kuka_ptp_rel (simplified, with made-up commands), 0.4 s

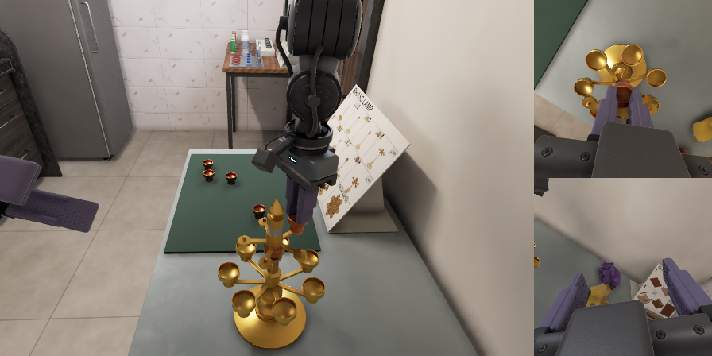R joints -38 12 3 134 -22 -11 -41, 398 -169 430, 89 42 -17, 38 -48 79, 94. L joints 84 21 -124 84 -54 -2 -141, 479 145 245, -1 0 -100, 90 -43 0, 17. Torso joints 728. Base. Camera 651 -264 597, -42 72 -55, 85 52 3

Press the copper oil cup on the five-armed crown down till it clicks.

R: PTP_REL {A1 0.12, A2 -0.10, A3 -0.15, A4 0.03, A5 0.04, A6 -0.14, A7 -0.06}
L: PTP_REL {A1 1.64, A2 1.16, A3 0.37, A4 2.63, A5 -1.05, A6 -0.51, A7 0.89}
L: GRIP(52.1)
